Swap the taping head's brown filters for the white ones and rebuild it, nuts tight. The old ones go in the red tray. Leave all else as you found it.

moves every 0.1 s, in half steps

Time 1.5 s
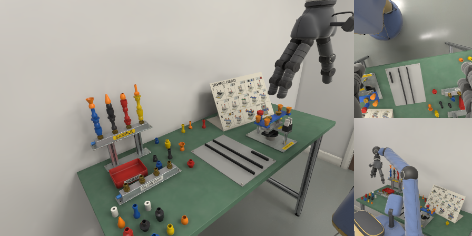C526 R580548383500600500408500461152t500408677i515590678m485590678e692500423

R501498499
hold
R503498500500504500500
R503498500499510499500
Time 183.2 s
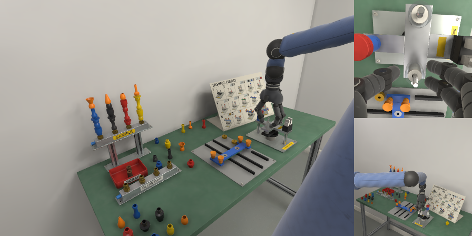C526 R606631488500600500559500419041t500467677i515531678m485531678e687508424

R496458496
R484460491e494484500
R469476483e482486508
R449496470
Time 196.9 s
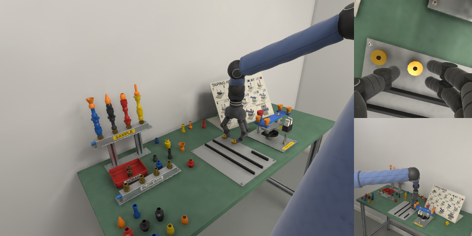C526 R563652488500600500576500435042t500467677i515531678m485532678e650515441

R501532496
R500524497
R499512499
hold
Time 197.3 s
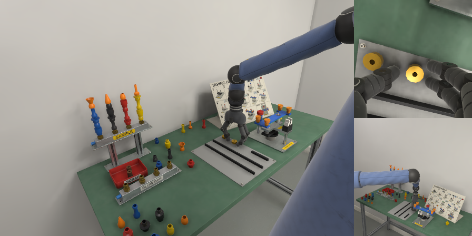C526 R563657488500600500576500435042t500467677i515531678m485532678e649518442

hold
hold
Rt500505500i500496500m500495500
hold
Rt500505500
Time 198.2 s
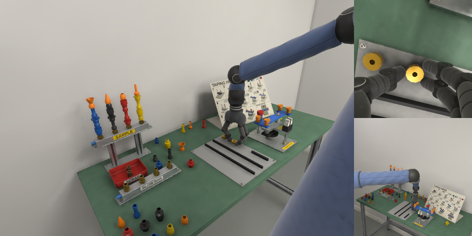C526 R564657488500600500576500435024t500477677i515524678m485523678e649518442

Rt500505500i500496500m500495500
Rt500505500i500496500m500495500
Rt500500499i500496501m500501500
Ri500496501m500501500
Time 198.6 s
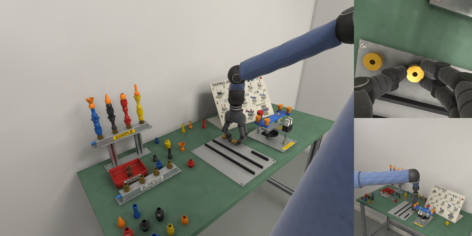C526 R564657488500600500576500435020t500479677i515521678m485522678e649518442

Rt500504499i500499500m500497499
Rt500508498i500498498m500494498
Rt500507499m500495499
R500484497t500506498i500497498
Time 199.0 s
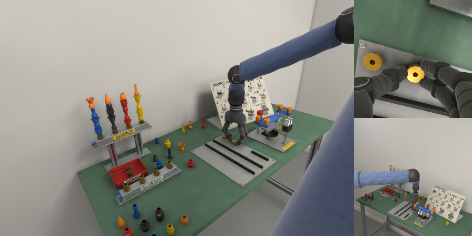C526 R564657488500600500576500435018t500480677i515521678m485521678e649518442

R503460497t500506498m500494499
R506434497m500494498
R511412497e518456489
R517400496i500496499m500494498e521448486
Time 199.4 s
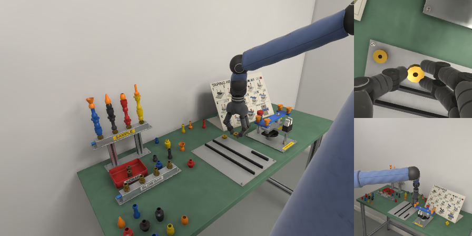C526 R565645488500600500576501435018t500480677i515521678m485521678e653512440

R520394496t500507498m500493498
R521396498i500495499
R521400498t500508497
R525414499
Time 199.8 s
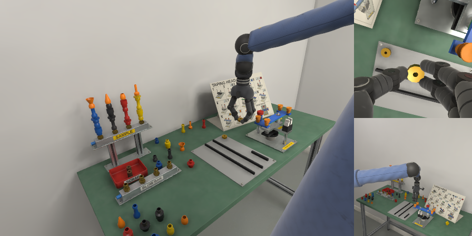C526 R570621488499600501576501435017t500481677i515521678m485521678e660501436

R531434499i500495498e526470483
R551458498e536482481
R573476497e554496476
R592488497e567506471
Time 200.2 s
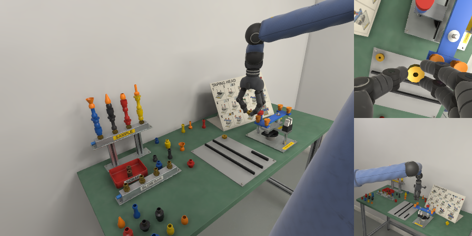C526 R583613488500600500576500435017t500481676i515521678m485521678e670496431

R599494498
R589502497
R572510498
R554518498
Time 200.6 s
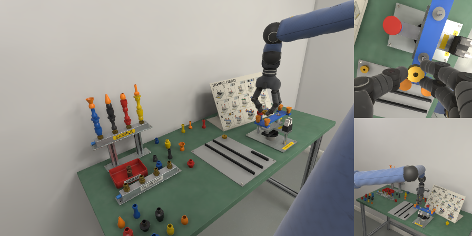C526 R601615488499600500576501435017t500481676i515521678m485521678e684499424

R538522497
R522518496m500492497
R508508497
hold
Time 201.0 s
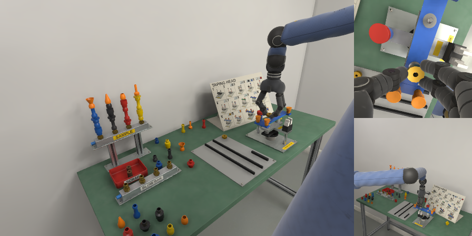C526 R606619488500600500576500435017t500481676i515521678m485521678e688502422

hold
R500494497
hold
hold
R500496497
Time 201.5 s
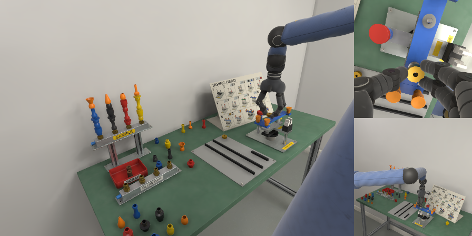C526 R606619488500600500576500435017t500481676i515521678m485521678e688502422

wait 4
R497498497
R497502497
R499504499
R499504499
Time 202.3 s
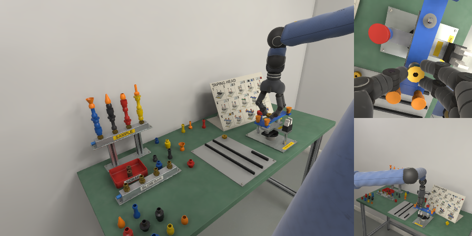C526 R606620488500600500576500435017t500481676i515521678m485521678e687502423

R497506497e493500505
R498506496
R500496497
hold
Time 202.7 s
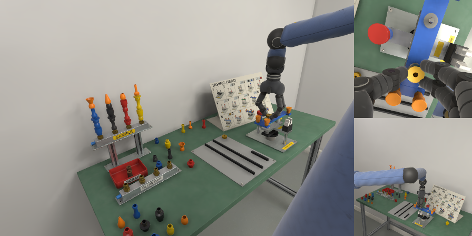C526 R606620488500600500576500435017t500481676i515521677m485521678e687501423

hold
hold
R498496496
hold
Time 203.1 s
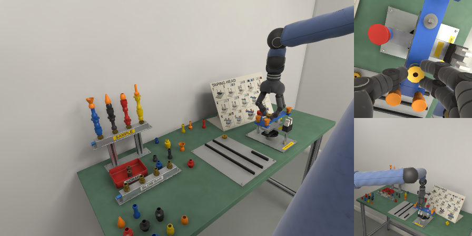C526 R606620488500600500576500435017t500481676i515521677m485521678e687501423

hold
R498492496
R498486496
R500486497
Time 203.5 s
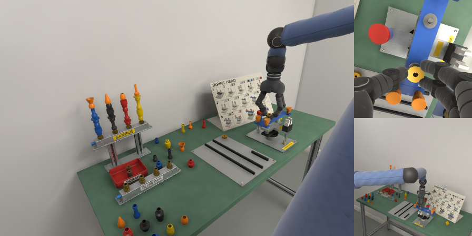C526 R606619488500600500576500435017t500481676i515521677m485521678e687501422

R500490497
hold
R497496497
hold
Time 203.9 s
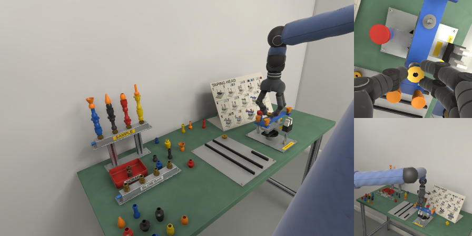C526 R606619488500600500576500435017t500481676i515521677m485521678e687501422

hold
hold
R498498496t500507498i500494498
hold
hold
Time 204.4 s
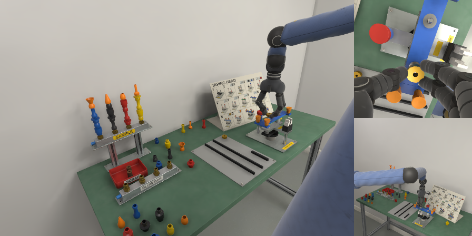C526 R606619488500600500576500435017t500480677i515520677m485521678e687501422

R497496497
hold
hold
R498498496
R498502496
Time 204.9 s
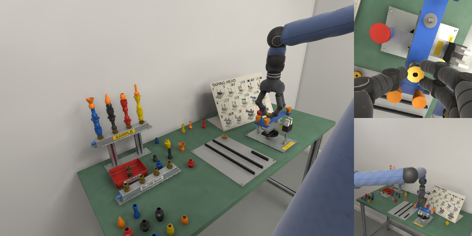C526 R605619488500600500576500435017t500480677i515520677m485521678e687501423

R498504496
R498504496
R500504497
R500506497
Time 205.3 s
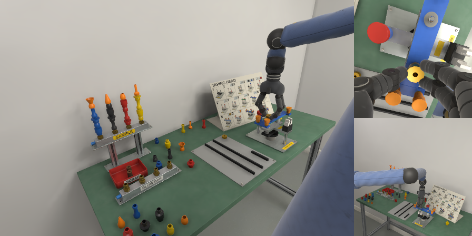C526 R605621488500600500576500435017t500480677i515520677m485521678e687502423

R500506497
R498504496
hold
Rt500506498i500496499m500493498
Rt500505498m500494498
Ri500497499
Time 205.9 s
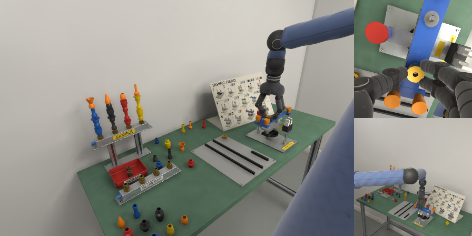C526 R605622488500600500576500435017t500480677i515520677m485521678e687503423

Rt500503499i500498499m500497499
Rt500501500i500499500m500499500
Rt500499500i500501500m500501500
Rt500498500i500503500m500503500
Rt500496500i500504500m500504500
hold
Rm500502500
Rt500497500i500500501m500499500
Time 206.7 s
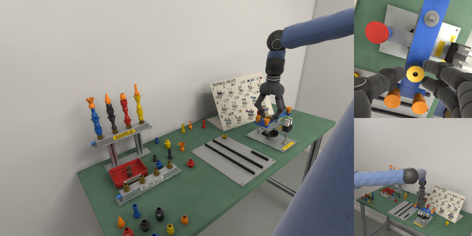C526 R605622488500600500576500435027t500476677i515525678m485525678e687503423

R503496494i500499500m500499500
R511496488i500499500
R521494489500502500500
R530494503
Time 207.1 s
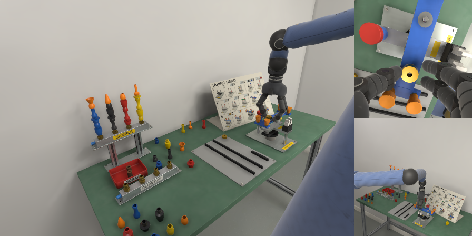C526 R608622487500600500576500435032t500470678i515524678m485524678e689503422

R526496516t500504499
R504498525t500506498
R475498521t500506498
R451496509t500502499
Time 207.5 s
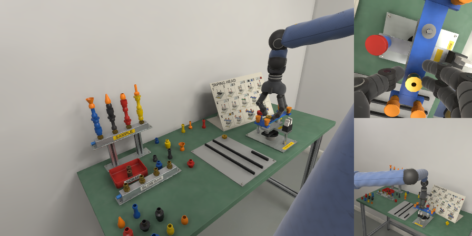C526 R608622492500600500575500434028t500475676i515524678m485528679e687503423

R448496488t500499500m500499500
R463496466m500492498
R488498451m500488497
R509496449m500492498e530504482
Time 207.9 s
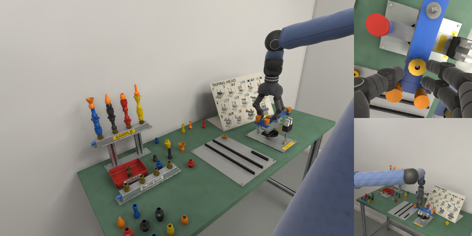C526 R603622485500600500576500435029t500474676i515528679m485524678e686503424

R528496466500500500500i500493499m500498500
R535496494i500498500m500501501
R532498518t500501500
R533500532t500506499i500501500
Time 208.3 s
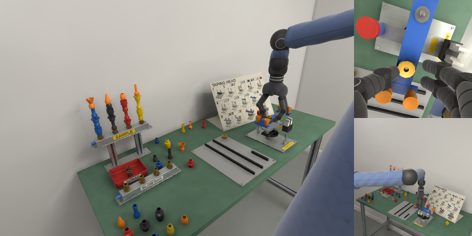C526 R608622485500600500576500435035t500466678i515524678m485524678e690504421

R524500536t500510498m500501500
R501500531t500512498
R474496522t500509498
R449496508t500502500
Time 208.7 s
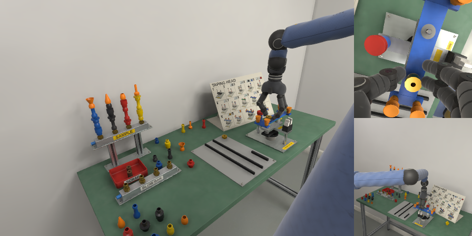C526 R609622491500600499576500435025t500477676i515524678m485525678e687504423

R446496488t500498500e467494519
R463496466t500497501m500493499e490496505
R489496452m500488498
R510498450i500493499m500492498
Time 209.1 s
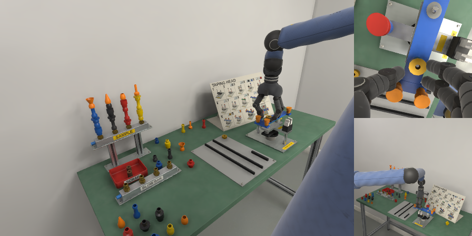C526 R603622485501600500576499435029t500475677i515528679m485524678e685503424

R528498466t500499500i500492498m500498499
R538498494i500496499m500501500
R535498518i500499500
R533500532i500501500
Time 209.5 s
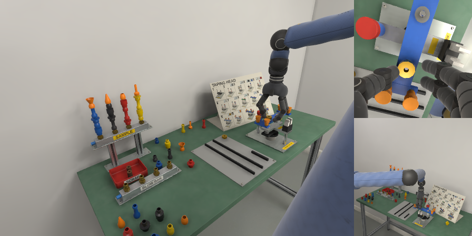C526 R608622485500600500576500435035t500466678i515523678m485524678e691504421

R524500536t500510497
R501498531t500511497i500501500e475496515
R473496521t500509498
R449494508t500502500
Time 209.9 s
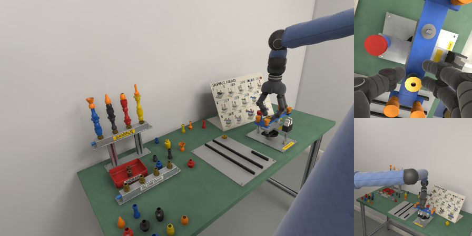C526 R608622491500600499576499435026t500477675i515524678m485528679e687503423

R448496488t500498501
R463496466
R489498452m500489498
R512498451i500493499m500493498
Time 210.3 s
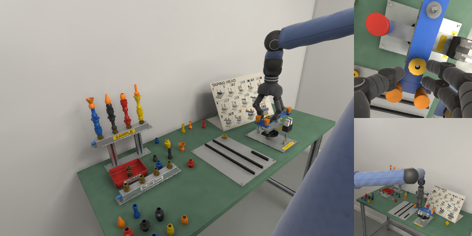C526 R603622485501600500576499435029t500475676i515528679m485525678e686503424

R528496466i500493498m500498499
R535496494i500497499m500501500e525504485
R535498518i500499500e512502492
R533500532i500501501e503506500
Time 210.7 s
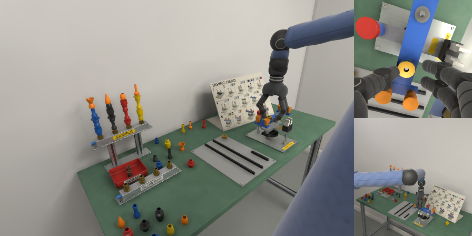C526 R608622485500600500576500435036t500466678i515524678m485524678e691504421

R524502536t500510498e490504508
R501500531t500511497
R474496522t500509498
R449494508t500502499
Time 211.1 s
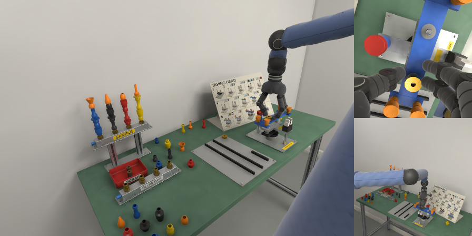C526 R608623492500600499576499435027t500477676i515525678m485528679e687503423

R446496488t500498501
R463496466m500492499
R491498454m500488498
R512498451i500492498
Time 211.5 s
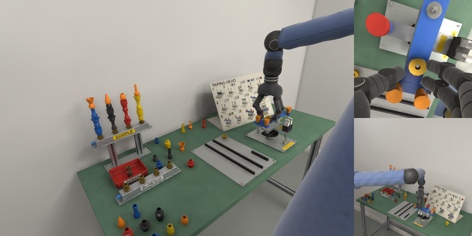C526 R603623485501600500576499435029t500475677i515528679m485524678e686503424

R528496466i500492498m500499500e536506479
R535496494i500497499m500501500e525504485
R535498518e511504494
R533500532i500501500
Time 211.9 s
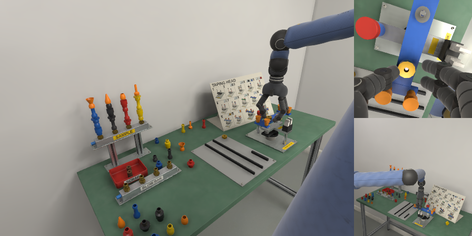C526 R608622485500600500576500435035t500466678i515523678m485524678e690504421

R524500536t500509497
R501500531t500511497
R475496521t500509497
R451496507t500502500
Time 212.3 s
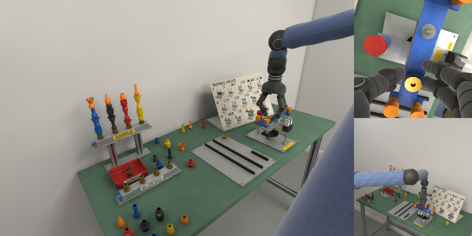C526 R608623491500600499576499435026t500477675i515524678m485528679e687504423

R446496488t500498501
R463496466
R489498452m500489498e518502489
R512498451i500493499m500493499e534504480
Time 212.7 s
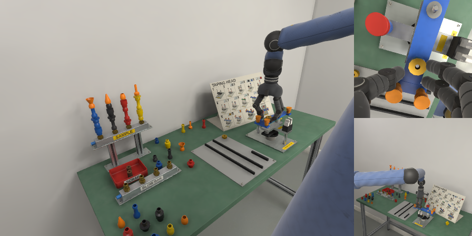C526 R603623485501600500576499435029t500475676i515528679m485525678e686503424

R528496466i500493499m500498500
R535498494m500501500
R535500518i500499500
R534500534i500501500
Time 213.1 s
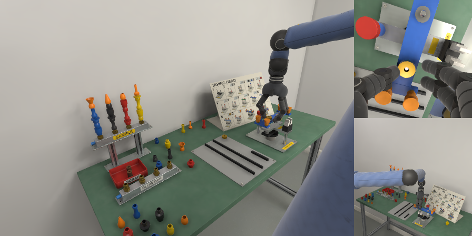C526 R608622485500600500576500435035t500466678i515523678m485524678e691504421

R524500536t500509498
R500500530t500511498
R473498521t500509498
R452496508t500502499e459496525
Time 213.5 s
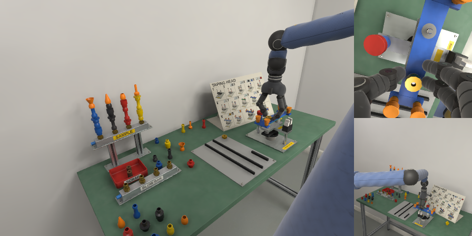C526 R608623491500600499576499435027t500477676i515524678m485528679e687504423

R448494488t500498500e467494519
R463496466m500492499e494498503
R488498454m500488498e517504491
R512498451i500492499
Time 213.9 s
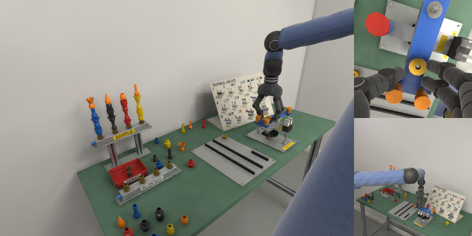C526 R603623485501600500576499435029t500475676i515529679m485524678e685503424

R528496466i500492498m500498499
R536496493i500496499m500501500
R526498516i500499500
R504500528i500501500
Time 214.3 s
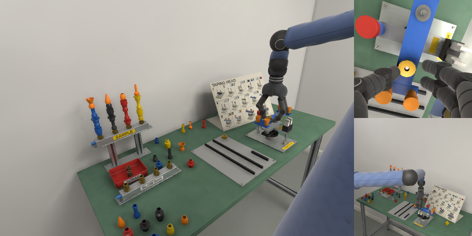C526 R607622485500600500576500435033t500468678i515523678m485523678e690504421

R487500526t500508498m500501500
R486498512t500507499i500501500
R493496502t500502500
hold
